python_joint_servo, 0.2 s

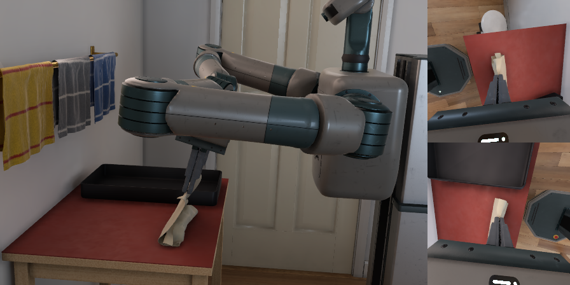R joints 103 28 -97 137 83 -86 19, 452 -86 139, 25 0 -97, -97 0 -25, 2. L joints 96 23 -90 134 82 -93 21, 454 51 139, 25 0 -97, 97 0 25, 2. Torso joints 622. Base. Camera 272 1220 539, 10 -97 -23, -99 -11 3
right.servo_j([1.795, 0.492, -1.698, 2.394, 1.448, -1.493, 0.334])
right.gripper.move(0.002)
left.servo_j([1.683, 0.401, -1.574, 2.340, 1.435, -1.622, 0.367])
left.gripper.move(0.002)
torso.move(0.622)
base.move(0.000, 0.000, 0.000)

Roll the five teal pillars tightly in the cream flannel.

right.servo_j([1.788, 0.475, -1.704, 2.438, 1.432, -1.504, 0.395])
right.gripper.move(0.005)
left.servo_j([1.675, 0.385, -1.583, 2.386, 1.415, -1.632, 0.429])
left.gripper.move(0.000)
